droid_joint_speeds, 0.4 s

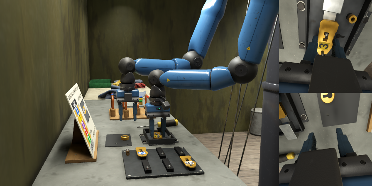R joints -14 17 78 0 -94 -75, 526 -106 77, 0 0 -100, 100 -1 0, 50. L joints -34 8 81 0 -89 -56, 414 -9 29, 0 0 -100, -100 1 0, 35. Torso joints 845. Base. Camera 625 1065 356, -13 -98 -14, -99 13 -1

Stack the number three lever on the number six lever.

[0.00, 0.00, 0.00, 0.00, 0.00, 0.00, 0.47, 0.00, 0.00, -0.01, 0.00, 0.01, 0.00, 0.47, 0.000, 0.000, 0.000, 0.000]
